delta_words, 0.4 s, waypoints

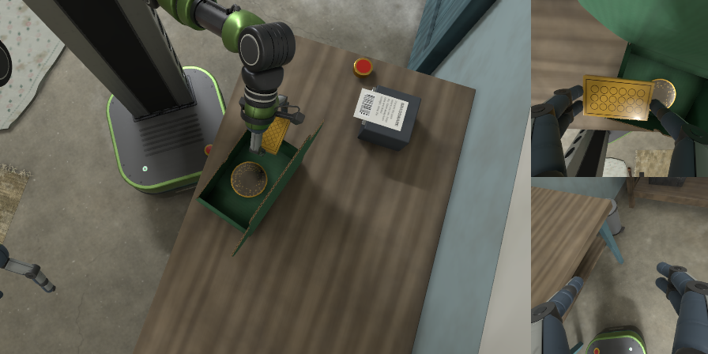R -494 782 -68, 23 76 -60, -97 14 -20, 102, tips 0 -60 145, 12 59 147, -12 59 147. L 2 805 274, 14 99 -3, -38 3 -93, 89, tips 0 50 145, 12 -56 147, -12 -56 146. Base. Camera 929, -1 98 21, 100 1 0

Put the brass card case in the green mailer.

R right 1 tipaway 0 open 1t500500500i500500500m500501500 L left 49 down 20 near 84 tipnear 1 cw 1 close 15t500488500i500510501m500511501 B500500500
